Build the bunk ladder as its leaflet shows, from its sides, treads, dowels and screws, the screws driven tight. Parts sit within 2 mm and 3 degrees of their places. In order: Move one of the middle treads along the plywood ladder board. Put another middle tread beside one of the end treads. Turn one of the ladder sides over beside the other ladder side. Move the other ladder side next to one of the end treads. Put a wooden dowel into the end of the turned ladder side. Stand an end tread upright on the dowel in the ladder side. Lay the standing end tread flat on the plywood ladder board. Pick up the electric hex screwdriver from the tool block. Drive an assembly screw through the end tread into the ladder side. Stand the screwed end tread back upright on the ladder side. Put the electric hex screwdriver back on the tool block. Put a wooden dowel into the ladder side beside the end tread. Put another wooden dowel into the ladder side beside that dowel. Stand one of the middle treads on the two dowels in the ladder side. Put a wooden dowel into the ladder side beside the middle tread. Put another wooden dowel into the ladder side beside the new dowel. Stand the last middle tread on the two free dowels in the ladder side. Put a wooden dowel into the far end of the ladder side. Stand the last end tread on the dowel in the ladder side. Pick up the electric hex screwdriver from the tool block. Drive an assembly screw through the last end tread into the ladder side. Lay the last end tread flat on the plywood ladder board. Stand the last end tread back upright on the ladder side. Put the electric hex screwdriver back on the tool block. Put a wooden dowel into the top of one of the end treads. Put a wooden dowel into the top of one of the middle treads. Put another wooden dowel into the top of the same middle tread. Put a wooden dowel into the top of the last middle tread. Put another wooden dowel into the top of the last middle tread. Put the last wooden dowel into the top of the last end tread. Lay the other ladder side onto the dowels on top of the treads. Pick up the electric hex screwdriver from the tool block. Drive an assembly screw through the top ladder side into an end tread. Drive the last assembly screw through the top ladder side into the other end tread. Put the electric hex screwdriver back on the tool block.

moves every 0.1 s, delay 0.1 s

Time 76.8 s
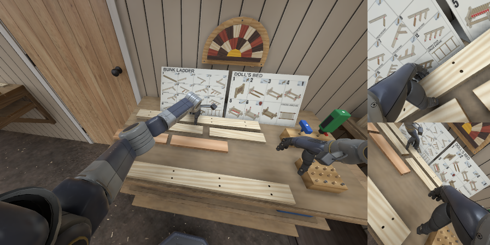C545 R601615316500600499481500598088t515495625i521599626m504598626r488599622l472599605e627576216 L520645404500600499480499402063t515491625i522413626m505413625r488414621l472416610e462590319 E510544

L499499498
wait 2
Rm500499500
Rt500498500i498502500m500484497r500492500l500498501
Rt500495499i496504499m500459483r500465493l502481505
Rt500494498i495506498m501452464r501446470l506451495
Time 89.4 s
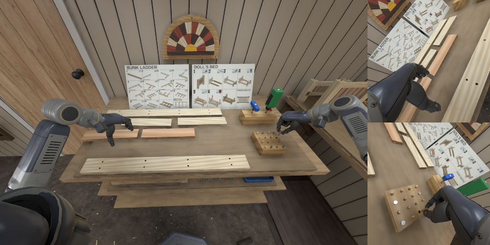C544 R621623361500600500441500580000t515538625i516557626m507545565r490542558l478541552e619577268 L434614344499600499451499413086t515504624i521403625m504402625r488402622l472402605e391606266 E510544

R473492488500502500500e510499481
R461500483500503501500e511504475
R453506479500503501500
R450508479500504500500
R449508479500504500500
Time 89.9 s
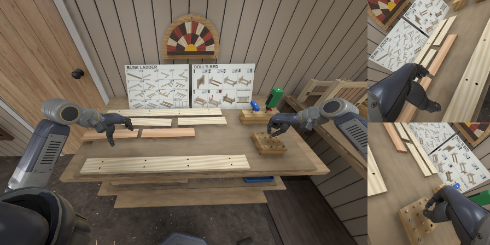C544 R600623353500600500445500584000t515538625i516557626m507545564r490542558l478541552e625579256 L434614344499600499451499413086t515504624i521403625m504402625r488402622l472402605e391606266 E510544

R449508479500503501500e503502489
R450508478500503501500
R450508478500504500500
R450508479500504500500
R450507479500504501500e498499507
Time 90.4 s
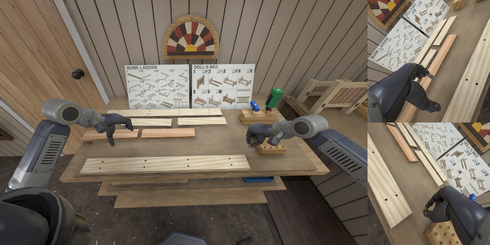C544 R573628341501600501451500587000t515538625i516557626m507545564r490542558l478541552e626580252 L434614344499600499451499413086t515504624i521403625m504402625r488402622l472402605e392607266 E510544

R455508481499503501500e497500510
R463510484500503500500e496505510
R475510489500502500500e496507508
R487508494e497505505
R496505497e499502502
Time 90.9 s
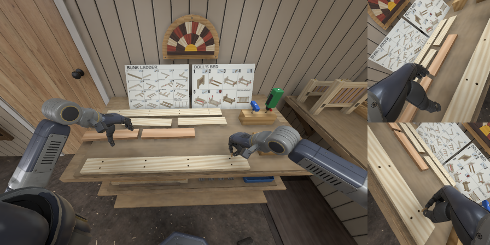C544 R556633335500600500455500589000t515538625i516557626m507545564r490542558l478541552e624582256 L434614344499600499451499413086t515504624i521403625m504402625r488402622l472402605e392606266 E510544

hold
hold
hold
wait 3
R501500500
hold
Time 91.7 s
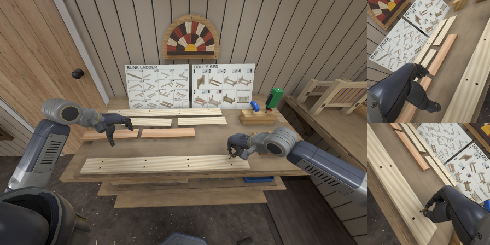C544 R556633335500600500455500589000t515538625i516557626m507545564r490542558l478541552e624582256 L434614344499600499451499413086t515504624i521403625m504402625r488402622l472402605e392606266 E510544

hold
hold
R501504498504500502500
R502507498507500503500
R502507498506501502500
R500505499
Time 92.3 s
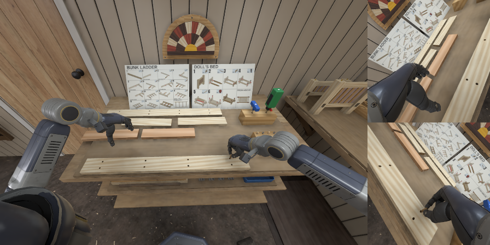C544 R557635335498600506455493589000t515538625i516557626m507545564r490542558l478541552e624586251 L434614344499600499451499413086t515504624i521403625m504402625r488402622l472402605e392606266 E510544

R499504500500500500500
R500504500
hold
hold
hold
